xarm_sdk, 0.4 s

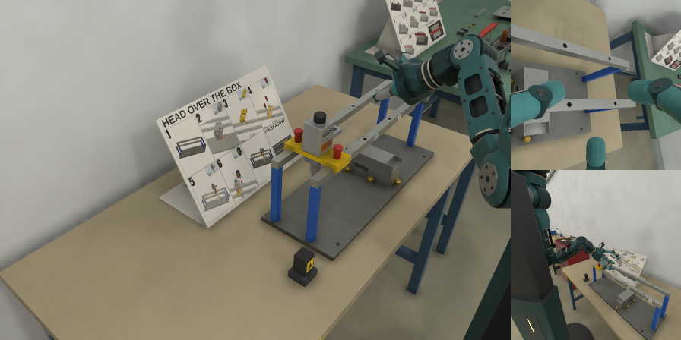R 152 -393 331, 4 -85 -52, -89 -27 37, 61, tips 0 -38 153, 34 20 152, -34 20 152. Base. Camera 492 584 807, -1 -81 -59, -100 1 0
arm.set_servo_cartesian([151.7, -393.1, 331.0, 144.4, -50.4, -44.2])
arm.set_gripper_position(352)
arm.move_thumb(0.0, -38.3, 152.6)
arm.move_index(34.0, 19.6, 152.1)
arm.move_middle(-33.9, 19.6, 152.2)
base.move(0.0, 0.0, 0.0)

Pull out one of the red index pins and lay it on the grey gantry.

arm.set_servo_cartesian([195.2, -350.9, 318.0, 160.3, -39.8, -57.9])
arm.set_gripper_position(200)
arm.move_thumb(0.0, -26.4, 152.6)
arm.move_index(22.0, 12.4, 152.1)
arm.move_middle(-21.9, 12.4, 152.2)
